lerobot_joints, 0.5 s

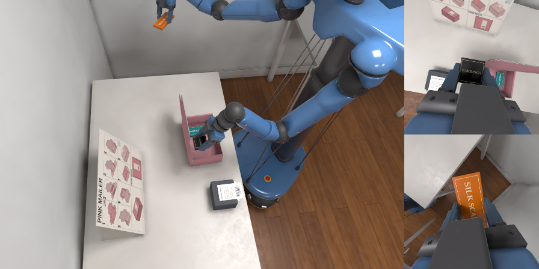R joints 57 57 49 17 -106 -89, 479 -712 1056, 22 17 -96, 61 -80 0, 56. L joints -13 25 112 0 -106 0, 611 96 1093, 51 -11 -86, -22 -97 -1, 53. Torso joints 724. Base. Camera 899 614 2180, -24 -44 -87, -91 40 5
{"right_j1.pos": 56.8, "right_j2.pos": 56.6, "right_j3.pos": 49.3, "right_j4.pos": 16.9, "right_j5.pos": -106.4, "right_j6.pos": -89.3, "right_grip.pos": 60, "left_j1.pos": -12.8, "left_j2.pos": 25.0, "left_j3.pos": 112.4, "left_j4.pos": -0.3, "left_j5.pos": -106.3, "left_j6.pos": -0.4, "left_grip.pos": 57, "t1.pos": 724.2, "forward.pos": 0.0, "left.pos": 0.0, "turn_left.pos": 0.0}

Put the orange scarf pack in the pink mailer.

{"right_j1.pos": 56.7, "right_j2.pos": 56.8, "right_j3.pos": 48.8, "right_j4.pos": 16.8, "right_j5.pos": -106.2, "right_j6.pos": -89.3, "right_grip.pos": 55, "left_j1.pos": -18.9, "left_j2.pos": 16.0, "left_j3.pos": 107.1, "left_j4.pos": -3.4, "left_j5.pos": -92.2, "left_j6.pos": 4.8, "left_grip.pos": 52, "t1.pos": 724.3, "forward.pos": 0.4, "left.pos": 0.0, "turn_left.pos": 0.0}
